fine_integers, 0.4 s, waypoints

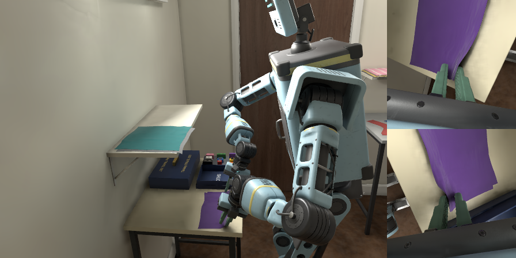R 311 -26 21, 38 19 -91, 92 -8 37, 14. L 317 190 22, 39 -17 -90, -92 -7 -38, 14. Base. Camera 230 1091 751, 18 -92 -35, -98 -17 -8
31134,-2601,2107,21309,20327,6245,1418,31709,18976,2191,-21023,20364,-6135,1417,0,0,0

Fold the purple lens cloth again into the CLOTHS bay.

30465,-2629,7700,21997,21248,5091,1418,30995,18960,7695,-21717,21291,-5047,1417,-4,-2,0
